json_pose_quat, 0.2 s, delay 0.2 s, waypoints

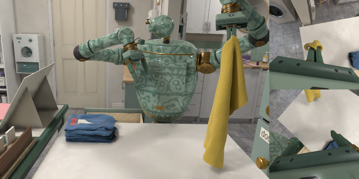R 407 -53 1120, 16 48 -86, 96 -28 2, 110. L 528 326 1293, 49 10 -86, -3 -99 -13, 3. Base. Camera 1472 258 1346, -92 -29 -26, -31 95 3
{"right": {"position": [0.407, -0.053, 1.120], "rotation": [0.148, -0.770, -0.581, -0.217], "gripper": 0.110}, "left": {"position": [0.528, 0.326, 1.293], "rotation": [0.062, -0.965, 0.029, -0.255], "gripper": 0.003}, "base": [0.000, 0.000, 0.000]}

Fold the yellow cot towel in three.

{"right": {"position": [0.400, -0.015, 1.104], "rotation": [0.157, -0.771, -0.567, -0.243]}, "left": {"position": [0.521, 0.319, 1.295], "rotation": [0.062, -0.965, -0.049, -0.249], "gripper": 0.005}, "base": [0.000, 0.000, 0.001]}
